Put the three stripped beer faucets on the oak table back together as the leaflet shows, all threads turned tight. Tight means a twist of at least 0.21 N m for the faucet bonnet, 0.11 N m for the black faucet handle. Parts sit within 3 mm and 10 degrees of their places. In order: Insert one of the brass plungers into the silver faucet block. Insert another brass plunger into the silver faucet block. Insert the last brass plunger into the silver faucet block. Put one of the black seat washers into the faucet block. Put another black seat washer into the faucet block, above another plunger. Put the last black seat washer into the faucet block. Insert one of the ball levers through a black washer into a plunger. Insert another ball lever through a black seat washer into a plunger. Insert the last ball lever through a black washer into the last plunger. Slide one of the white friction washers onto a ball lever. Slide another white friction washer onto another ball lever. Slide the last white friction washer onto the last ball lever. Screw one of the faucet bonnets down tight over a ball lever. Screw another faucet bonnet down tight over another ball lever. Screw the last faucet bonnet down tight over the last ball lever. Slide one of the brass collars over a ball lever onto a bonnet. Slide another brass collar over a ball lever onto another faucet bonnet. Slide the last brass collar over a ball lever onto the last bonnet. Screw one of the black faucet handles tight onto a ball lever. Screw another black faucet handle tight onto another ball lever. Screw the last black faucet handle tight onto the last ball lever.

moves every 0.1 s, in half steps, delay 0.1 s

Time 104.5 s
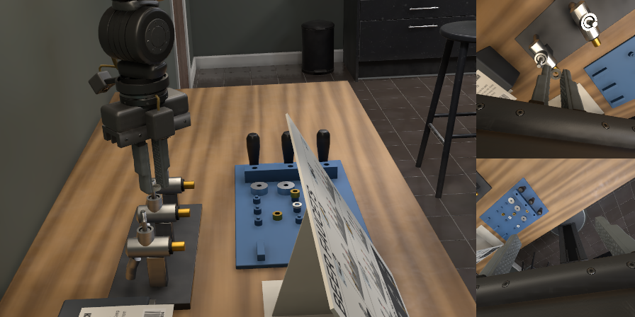C524 R524515579500600500537500593110e584425609 L464601450500600500578499562016e514501433

L488506486
L495506494e502516501
Le501512498
hold
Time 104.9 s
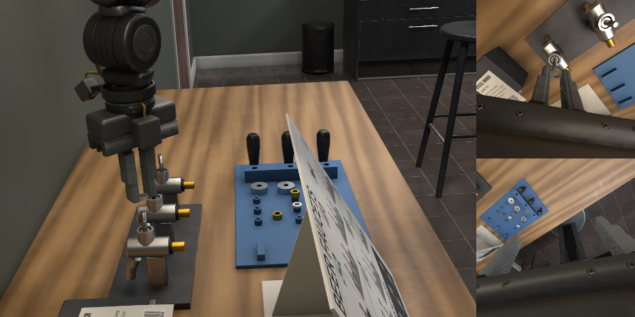C524 R524515580500600500537500593110e584425609 L460602446500600500578500562016e513503434

hold
hold
hold
L500508500
L500516500
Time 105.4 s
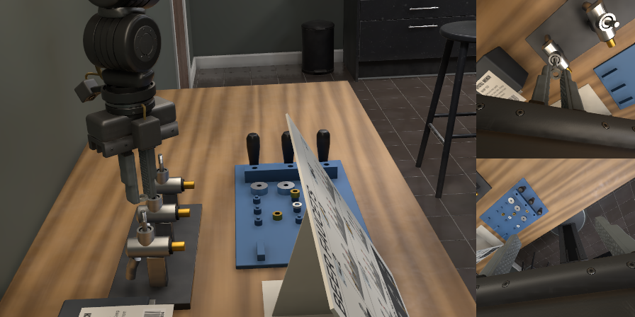C524 R524515580500600500537500593110e584425609 L460602446500600500578500562016e513504434

L500522500
L500522500
L500526500
L499528502
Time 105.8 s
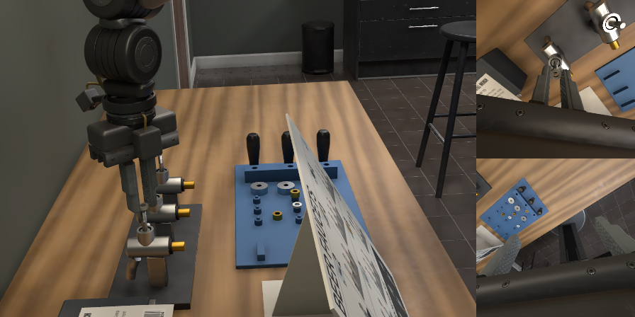C524 R524515579500600500537500593110e584425609 L460606446500600500578500562016e513506435

L501530503
L502530501
L500524500
L500516500
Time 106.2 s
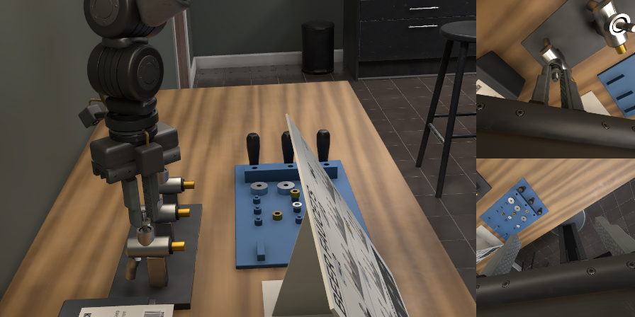C524 R524515580500600500537500593110e584425609 L460612446500600500578500562016e512510437

hold
hold
hold
L500500500
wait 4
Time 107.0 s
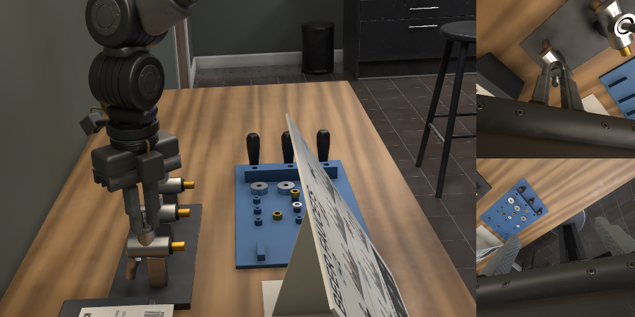C524 R524515580500600500537500593110e584425609 L460614446500600500578500562016e512511437

hold
L500500500500500500510
hold
hold
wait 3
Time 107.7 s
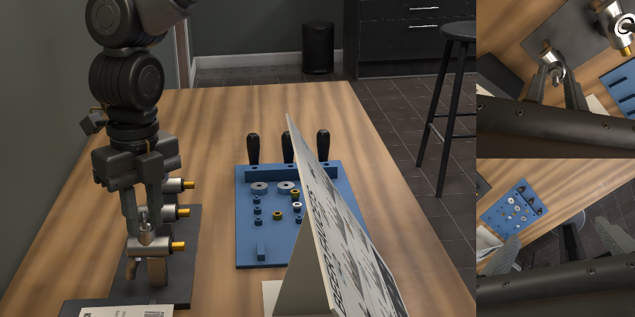C524 R524515579500600500537500593110e584425609 L460614446500600500578500562026e512511437

L500486500
L502472501
L503450503
L508438507500500500505
L526438525
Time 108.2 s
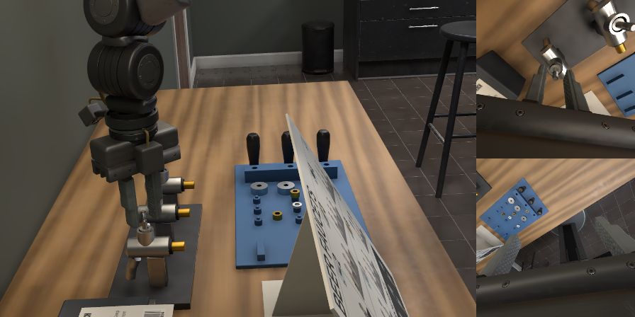C524 R524515580500600500537500593110e584425609 L461609446500600500578500562026e513508436

Re500500500 L549450545e523466467
L569466561e527474468
L581480571501502498500
L587496577
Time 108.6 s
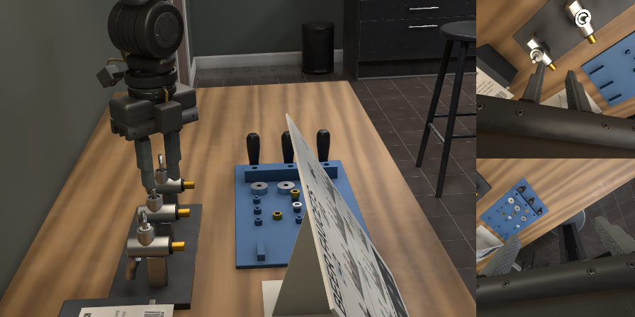C524 R524515579500600500537500593110e584425609 L469599454499600500578501562031e517501429

L586504579501502498500
L589514578500502500500
L584522579e485508516
L585530577501502498500
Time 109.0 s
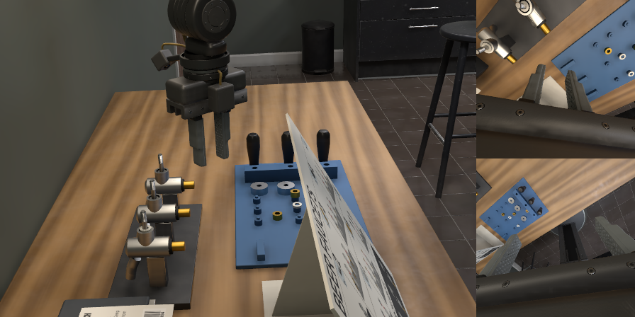C524 R524515580500600500537500593110e584425609 L486599470499600499579501561031e519502427

L583534576
L580544573501502498500
L575554569
L569564561
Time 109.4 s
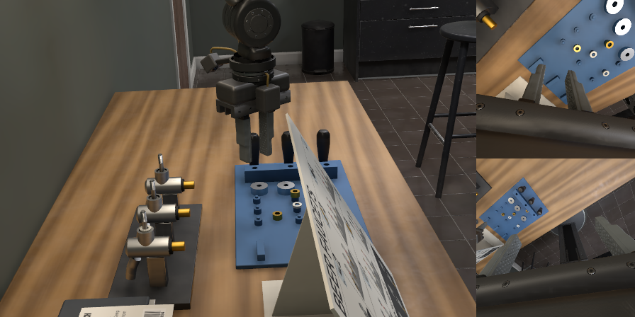C524 R524515580500600500537500593110e584425609 L503606485500600499580501560031e514506434

L559570552502502501500
L546570540e481550547
L534566532
L523554522
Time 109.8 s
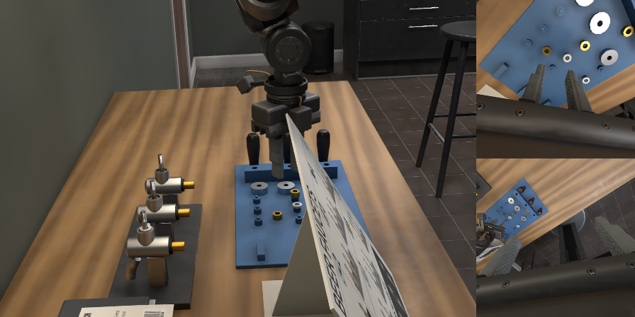C524 R524515580500600500537500593110e584425609 L515620495500600500580501560031e508517445

L515544513
L506528506
L504514501
L502506501
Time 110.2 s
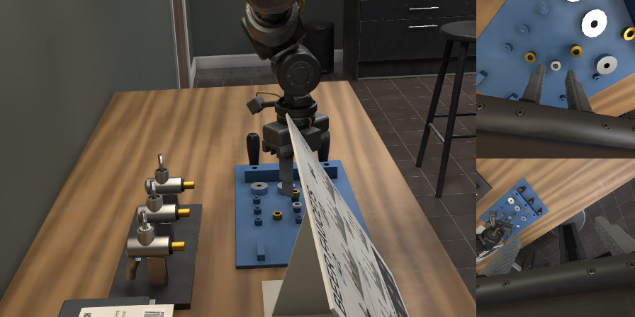C524 R524515580500600500537500593110e584425609 L518629499500600500580500559031e508524449

hold
hold
hold
L500504500
L500512500
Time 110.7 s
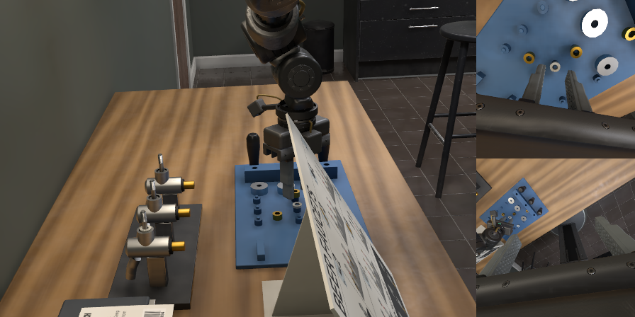C524 R524515580500600500537500593110e584425609 L519630499500600500580500560031e508524449

L500520500
L500524500
L500522500
L500514500
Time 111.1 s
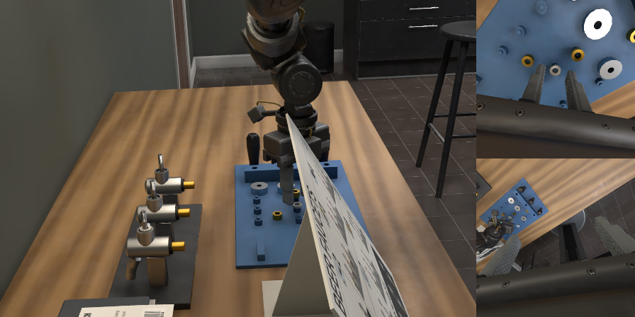C524 R524515580500600500537500593110e584425609 L518633499500600500580500559031e508527450

L500506500
hold
hold
L500500500500500500482
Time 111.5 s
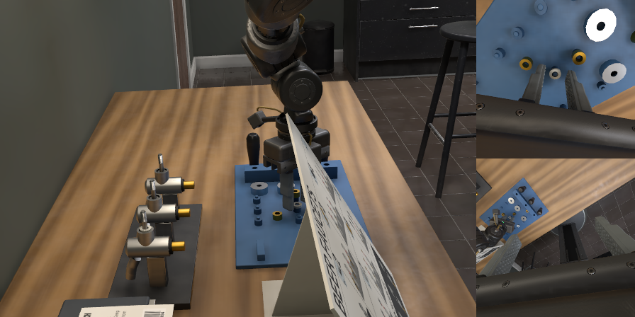C524 R524515580500600500537500593110e584425609 L519635499500600500580500559031e509528450

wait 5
L500500500500500500495
hold
hold
L500486500500500500504
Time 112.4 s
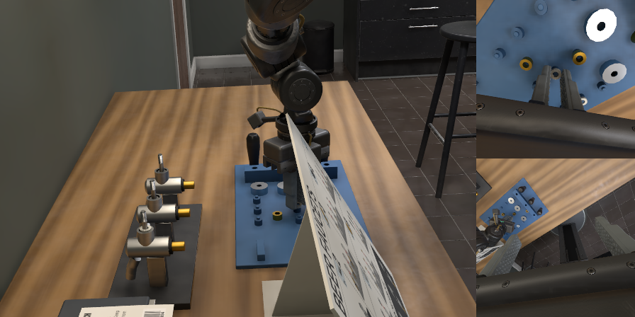C524 R524515580500600500537500593110e584425609 L518635499500600500580500559016e509528450

L496472499
L480452490
L462438482500502500500e499448475
L442432471e501436469
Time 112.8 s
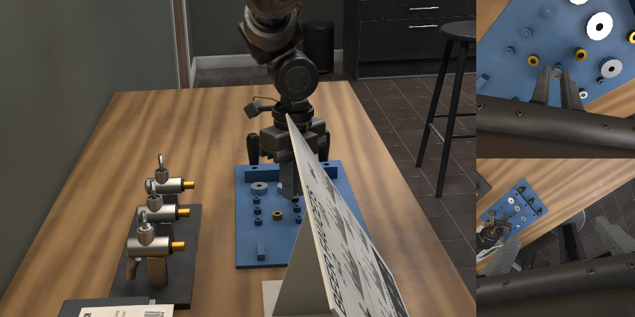C524 R524515580500600500537500593110e584425609 L516628497500600500580500559016e508525448

L428432467
L420438462
L414442461498502499500
L411444458
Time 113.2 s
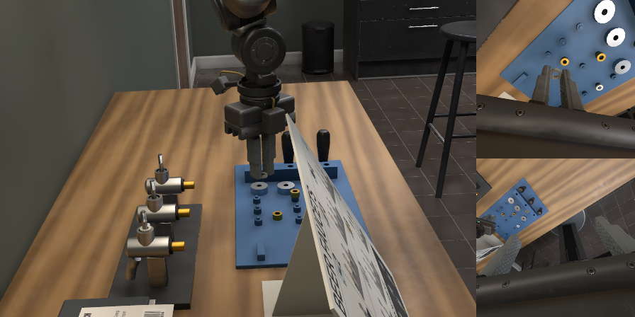C524 R524515580500600500537500593110e584425609 L501615491500600500581500559016e510513441

L411448458500502500500
L409454457
L405458456500502500500
L409466457
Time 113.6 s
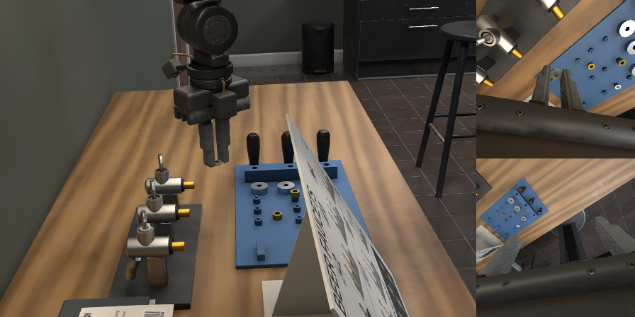C524 R524515580500600500537500593110e584425609 L483605482500600500582499557016e511506437

L414476461e487482521
L427486467
L437492472
L456500480
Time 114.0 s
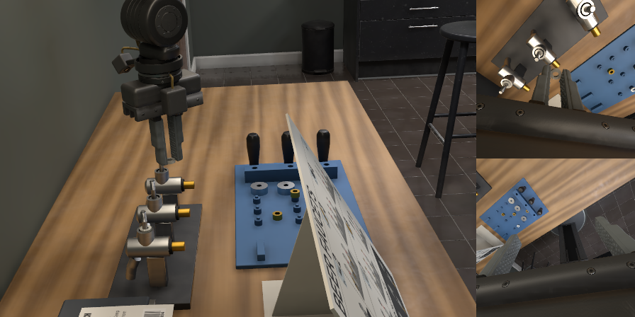C524 R524515580500600500537500593110e584425609 L466601474501600500582499557016e509502441

L469504484499502502500
L486506491
L495506496
hold
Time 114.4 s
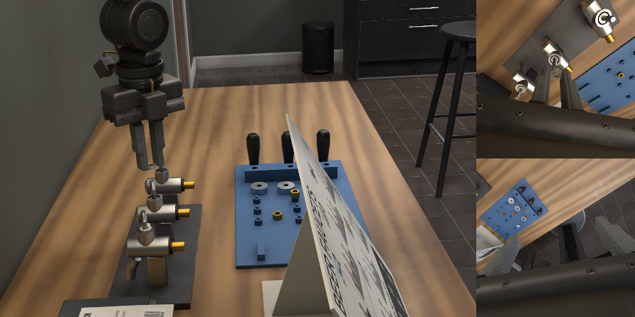C524 R524515580500600500537500593110e584425609 L461601471500600500583500556016e507503444

L500502500
hold
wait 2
L500508500
L500516500
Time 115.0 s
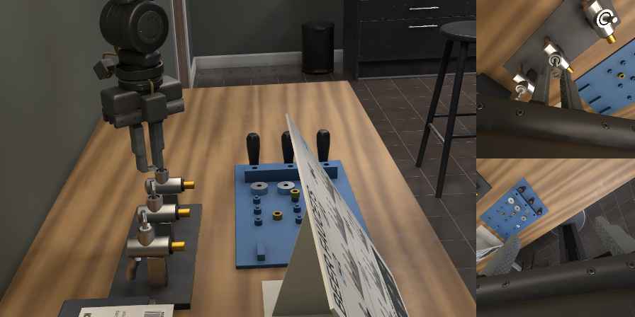C524 R524515580500600500537500593110e584425609 L460602471500600500583500556016e507503444

L500520500
L500522500
L502526501
L502528501
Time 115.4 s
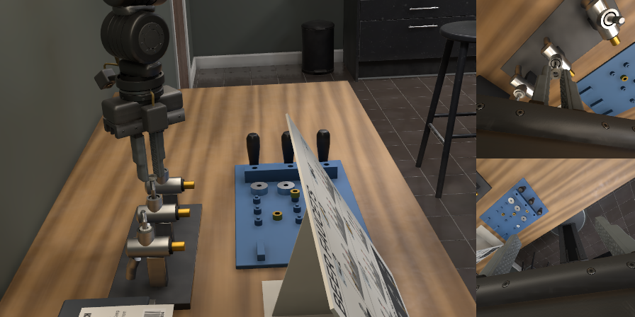C524 R524515580500600500537500593110e584425609 L460606471500600500583500556016e507506445

L499530502
L499530502
L499524502
L500516500
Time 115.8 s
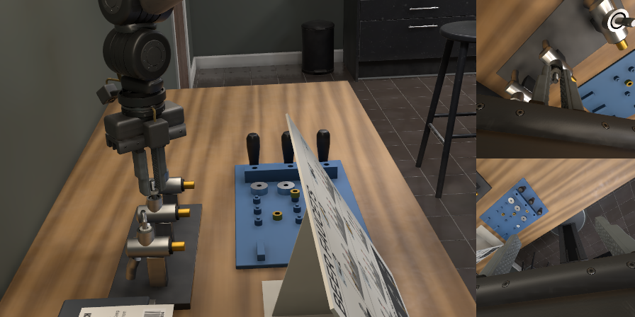C524 R524515580500600500537500593110e584425609 L460612471500600500583500556016e506509447

L500508500
hold
hold
hold
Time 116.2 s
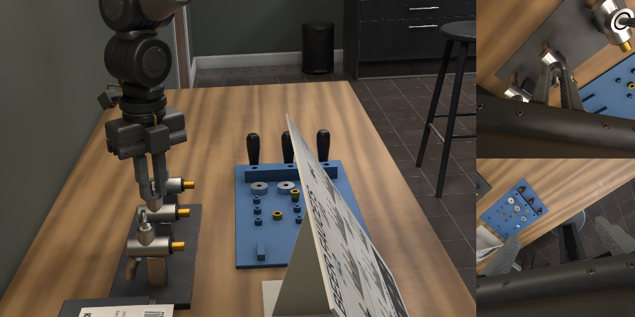C524 R524515580500600500537500593110e584425609 L460614471500600500583500556016e506511447

hold
L500498500500500500510
hold
hold
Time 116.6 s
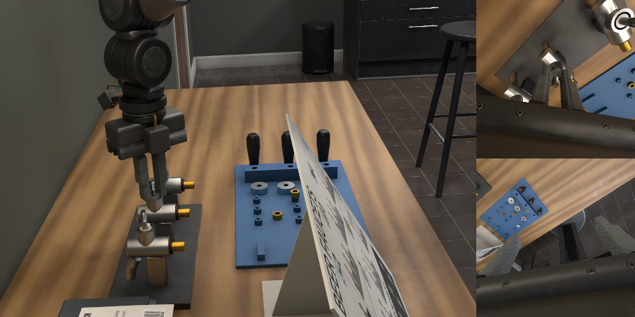C524 R524515580500600500537500593110e584425609 L460614471500600500583500556018e506511447

hold
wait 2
L502488501
L502474501
L501452503
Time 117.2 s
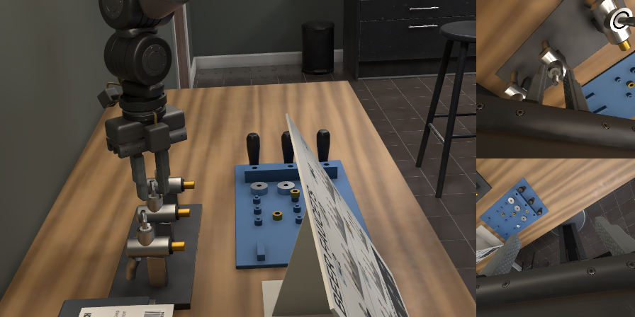C524 R524515580500600500537500593110e584425609 L461613471500600500583500556026e506510447

L509440505500500500506e503458484
L532444512e511460472
L559458520
L583476530
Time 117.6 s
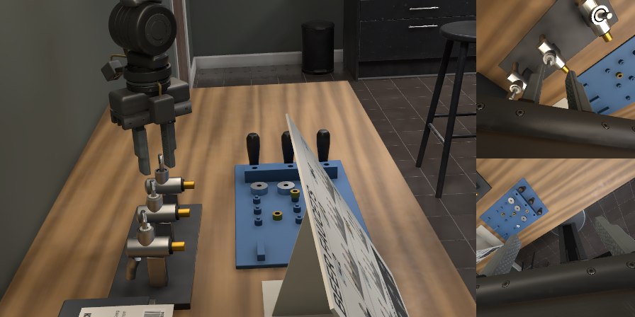C524 R524515580500600500537500593110e584425609 L465602473500600500583500556032e508503443

L598492535
L606506537
L607516540
L606522541501502498500
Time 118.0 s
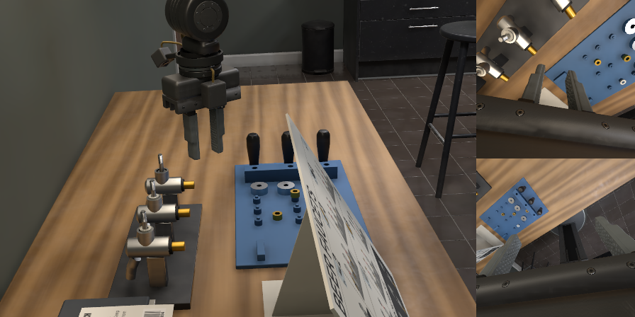C524 R524515579500600500537500593110e584425609 L484601480499600500583501556032e513503435

L605526539e499516502
L605532539e491516514
L604536536e488528524
L602542536e485538529
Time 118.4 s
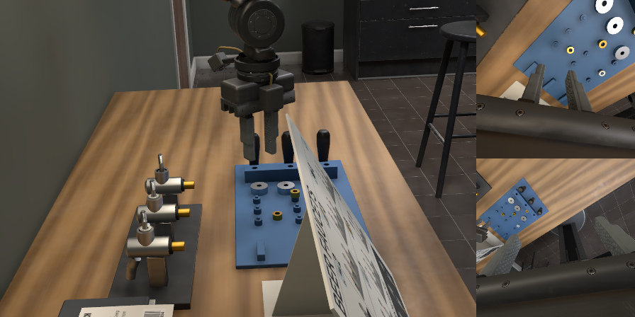C524 R524515580500600500537500593110e584424609 L505607488500600500583500556032e513506435

L598544537
L592554535500502500500
L583558530
L568558525
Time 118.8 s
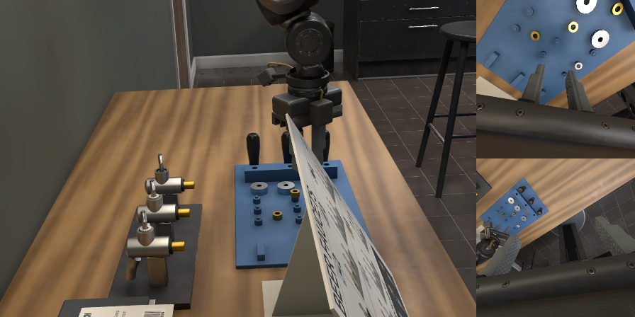C524 R524515579500600500537500593110e584425609 L525617495500600500583501555032e509515443

L555552519
L540546514
L527538508
L513526504
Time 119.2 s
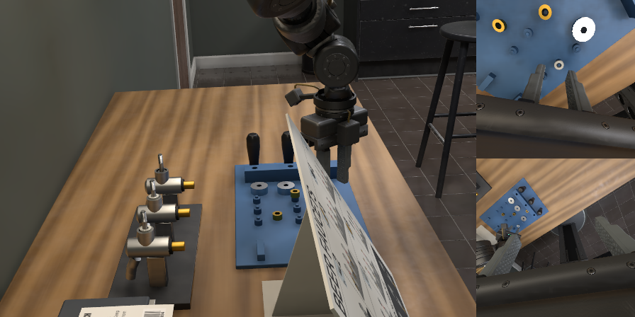C524 R524515580500600500537500593110e584425609 L535627498500600500583500555032e508527451

L503514503
hold
L500500500
hold
hold
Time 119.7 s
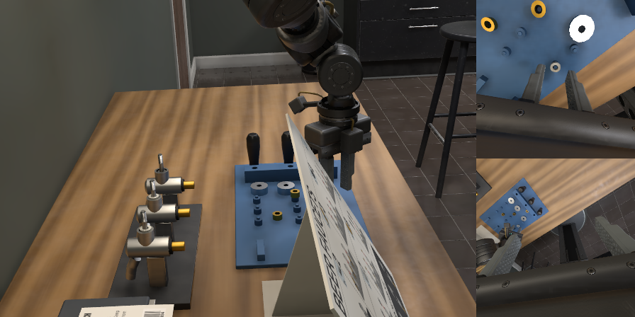C524 R524515580500600500537500593110e584425609 L536630499500600500584500555032e509530451

hold
L500506500
L500514500
L502522501
L502524501e503512503
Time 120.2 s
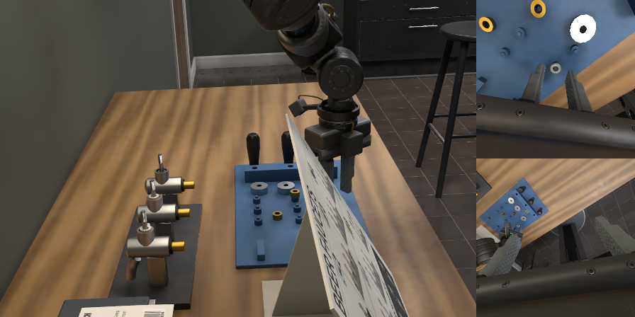C524 R524515580500600500537500593110e584425609 L536632499500600500583500555032e509531451

L500520500e501508503
L500514500
hold
L500502500
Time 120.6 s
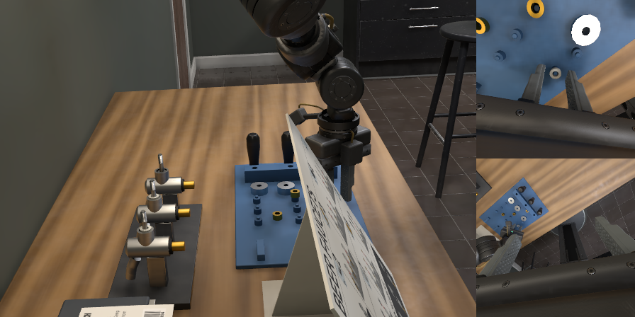C524 R524515580500600500537500593110e584425609 L536635499500600500584500555032e509533452

hold
L500500500500500500481
hold
hold
hold
